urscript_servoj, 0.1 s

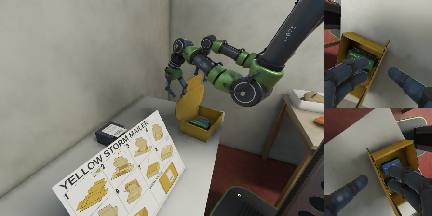R joints -12 20 90 -8 -85 -162, 583 -116 258, -24 3 -97, -96 11 24, 28, tips 0 -23 145, 12 22 147, -12 22 147. L joints -5 11 103 -13 -91 -152, 530 191 258, -22 -10 -97, 87 42 -24, 28, tips 0 23 146, 12 -21 146, -12 -22 146. Torso joints 811. Base. Camera 43 762 582, 64 -60 -48, -68 -73 0
servoj([-0.2151, 0.3450, 1.5726, -0.1429, -1.4851, -2.8298]) # right
rq_move(199) # right
set_thumb([0.000, -0.023, 0.145]) # right
set_index([0.012, 0.022, 0.147]) # right
set_middle([-0.012, 0.022, 0.147]) # right
servoj([-0.0856, 0.1848, 1.7968, -0.2282, -1.5803, -2.6539]) # left
rq_move(199) # left
set_thumb([0.000, 0.023, 0.146]) # left
set_index([0.012, -0.021, 0.146]) # left
set_middle([-0.012, -0.022, 0.146]) # left
set_torso([0.811])
set_base([0.000, 0.000, 0.0000])

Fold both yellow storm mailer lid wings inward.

servoj([-0.2212, 0.3032, 1.5350, -0.1469, -1.4067, -2.8126]) # right
rq_move(198) # right
servoj([-0.0956, 0.1435, 1.7523, -0.2328, -1.4981, -2.6247]) # left
rq_move(200) # left
set_thumb([0.000, 0.023, 0.145]) # left
set_index([0.012, -0.022, 0.146]) # left
set_base([0.000, 0.000, -0.0001])
